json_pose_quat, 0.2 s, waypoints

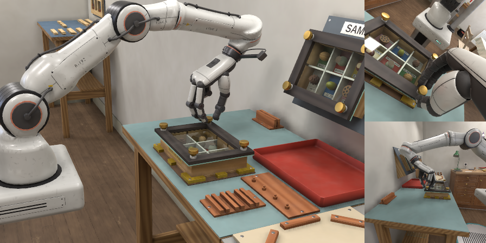R 627 79 95, 0 2 -100, -100 -2 0, 25, tips 21 44 176, 34 90 178, 9 91 178, -15 61 80, -32 60 73. Base. Camera 14 -1145 555, 37 87 -33, 92 -39 1
{"arm": {"position": [0.627, 0.079, 0.095], "rotation": [0.008, -0.712, 0.702, 0.006], "gripper": 0.025, "thumb": [0.021, 0.044, 0.176], "index": [0.034, 0.090, 0.178], "middle": [0.009, 0.091, 0.178], "ring": [-0.015, 0.061, 0.080], "little": [-0.032, 0.060, 0.073]}, "base": [0.000, 0.000, 0.000]}

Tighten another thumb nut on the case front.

{"arm": {"position": [0.626, 0.081, 0.094], "rotation": [0.004, -0.850, 0.527, 0.002], "gripper": 0.031, "thumb": [0.021, 0.041, 0.176], "index": [0.033, 0.093, 0.178], "middle": [0.009, 0.094, 0.177], "ring": [-0.015, 0.060, 0.087], "little": [-0.031, 0.058, 0.078]}}
